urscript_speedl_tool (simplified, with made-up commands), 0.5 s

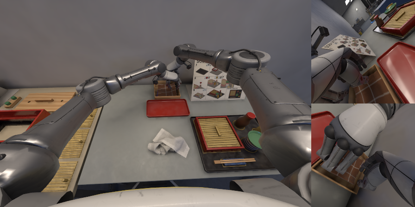R 131 517 688, 20 95 23, -98 20 2, 26, tips 15 30 134, 25 72 135, 6 72 135, -11 72 131. L 129 526 586, 20 97 17, -98 20 -1, 26, tips 15 -30 134, 25 -72 136, 6 -72 135, -11 -72 131. Base. Head -3 50. Camera 1451, 0 77 64, 100 0 0

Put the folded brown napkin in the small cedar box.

right: speedl(in_tool([0.016, 0.004, -0.044, -0.02, 0.14, 0.39]), a=5)
right: rq_move(191)
right: set_thumb([0.000, 0.000, 0.000])
right: set_index([0.000, 0.000, 0.000])
right: set_middle([0.000, 0.000, 0.000])
right: set_ring([0.000, 0.000, 0.000])
left: speedl(in_tool([0.035, 0.064, -0.081, -0.14, 0.01, -0.17]), a=5)
left: rq_move(191)
left: set_thumb([0.000, 0.000, 0.000])
left: set_index([0.000, 0.000, 0.000])
left: set_middle([0.000, 0.000, 0.000])
left: set_ring([0.000, 0.000, 0.000])
set_base([0.000, 0.000, 0.000])
set_head([0.00, 0.00])
